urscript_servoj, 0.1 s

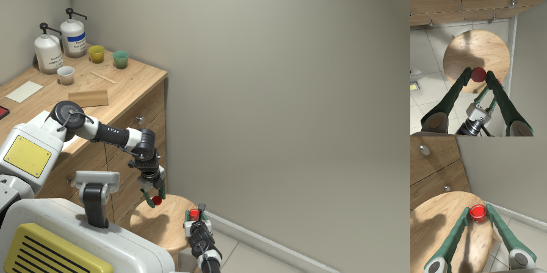R joints 80 -1 -58 48 -2 -11 -146, 817 90 475, 71 54 -45, 60 -80 1, 37. L joints 139 18 -126 79 -52 5 47, 731 211 576, 15 -2 -99, 95 -27 15, 37. Torso joints 173. Camera -378 -593 2068, 67 36 -65, 50 -87 3
servoj([1.3884, -0.0214, -1.0140, 0.8333, -0.0283, -0.1965, -2.5551]) # right
rq_move(180) # right
servoj([2.4257, 0.3201, -2.2055, 1.3745, -0.9137, 0.0937, 0.8234]) # left
rq_move(178) # left
set_torso([0.173])

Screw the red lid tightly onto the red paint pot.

servoj([1.3833, -0.0109, -1.0144, 0.8716, -0.0292, -0.2228, -2.5530]) # right
rq_move(192) # right
servoj([2.4261, 0.3203, -2.2054, 1.3754, -0.9139, 0.0932, 0.8238]) # left
rq_move(198) # left
